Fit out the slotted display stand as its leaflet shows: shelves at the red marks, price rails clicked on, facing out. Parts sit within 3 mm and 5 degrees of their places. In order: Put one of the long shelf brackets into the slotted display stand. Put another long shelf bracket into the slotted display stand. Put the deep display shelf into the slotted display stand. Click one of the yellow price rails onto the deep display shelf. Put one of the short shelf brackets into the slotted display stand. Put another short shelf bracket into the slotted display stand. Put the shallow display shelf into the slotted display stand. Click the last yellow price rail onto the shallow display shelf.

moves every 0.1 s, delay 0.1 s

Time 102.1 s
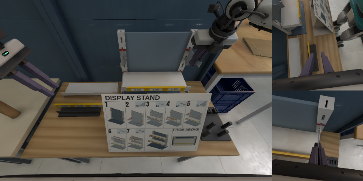C551 R567582359500594533600500502003e616526280 L421581314534594501502500400028e365529247 E500551

R500500505
R500499505
R500499505
R500501504
R500503502
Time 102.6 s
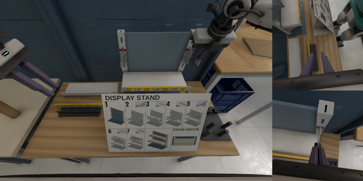C551 R567582362500594533600500502003e615526282 L421581314534594501502500400028e365529247 E500551

R500504501
R500504500
R500505500
R500505500
R500504500
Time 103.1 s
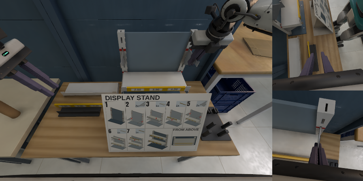C551 R567585363500594534600500502003e615527282 L421581314534594501502500400028e365529247 E500551

R500503500
R500503500
hold
hold
R500501500
R500501500499500500529
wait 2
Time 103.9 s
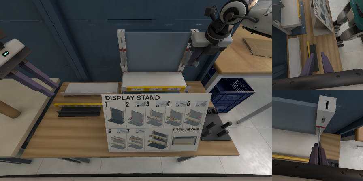C551 R567585363500594534600500502003e615527282 L421581315534594501502500400028e365529247 E500551

hold
R500500500
hold
hold
R500499500
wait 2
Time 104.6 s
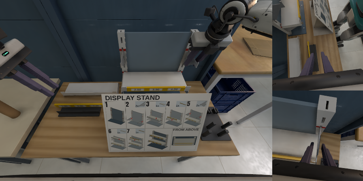C551 R567586363500594534600500502032e615527282 L421581314534594501502500400028e365529247 E500551

hold
R500484499 L501509511
R500468498 L501520523
R502461495499500500500 L502527530
R506462490498500500500e501482495 L502530535
R513471478497500500500 L503532537
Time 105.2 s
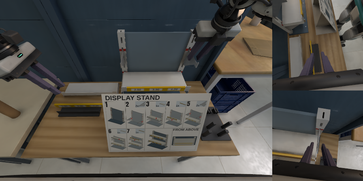C551 R568574362500594533600500502032e615523281 L421589323534594500502500400028e368530254 E500551

R521483468497500500500 L503532536
R526496461496500500500 L503533536
R528505458496500500496 L503533536
R527513457496500500500 L502534535
R527517457495500500500 L502535533
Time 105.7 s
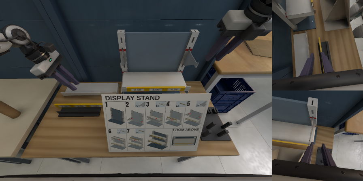C551 R577566347499596529600500502032e625522269 L423605341535594500502499400028e377534272 E500551

R527519457495500500500 L502538528e523514524
R527519458495500500500 L502538523
R526520459495500500500 L501532515
R525519461496500500500 L500524506
R520515468497500500500 L499513502
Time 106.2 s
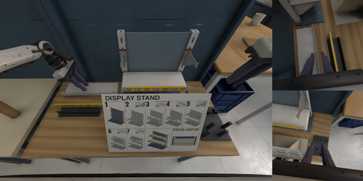C551 R594577321499598521600500502028e635530247 L424626356535594500502499400028e389543284 E500551

R514510477497500500500
R507506489
R502502497
hold
hold
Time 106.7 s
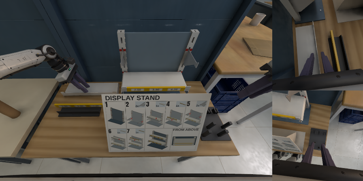C551 R600582311499598518600500502028e638533236 L424630357534594501502500400028e390545285 E500551

L500507501
L500516501500499500500
L500521500
L500522500
L501520501
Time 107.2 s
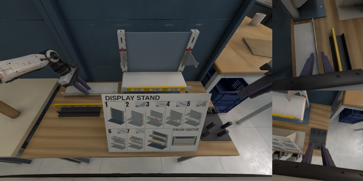C551 R600582311499598518600500502028e638533236 L423635357534594501503500400028e391548285 E500551

L501515501
L500508500
L499502500500500500500
hold
L500500500500500500472
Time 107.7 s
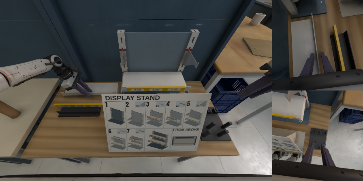C551 R600581311499598518600500502028e638533236 L423642357534594501503500400028e394551286 E500551

hold
hold
L500500500
hold
hold
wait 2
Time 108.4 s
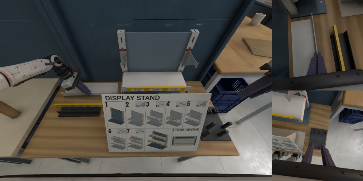C551 R600581311499598518600500502028e638533236 L424642357534594501503500400003e394552287 E500551

L500487500
L500472498
L501455496
L501446492
L501443490
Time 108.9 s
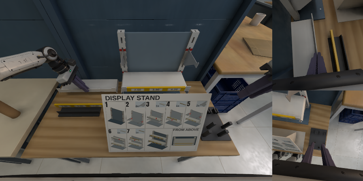C551 R600581311499598518600500502028e638533236 L424628355534594501503500400003e390546284 E500551

L502444490e485473488
L503445489e488474488
L503445489e490477489
L503445488e491480488
L504444489e494481491
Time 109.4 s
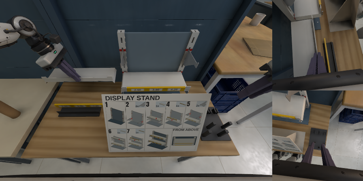C551 R600582311499598518600500502028e638533236 L425599349534594501503500400003e382532277 E500551

L505444489e496481492
L506445489e499479495
L511447489
L518449490
L529459493
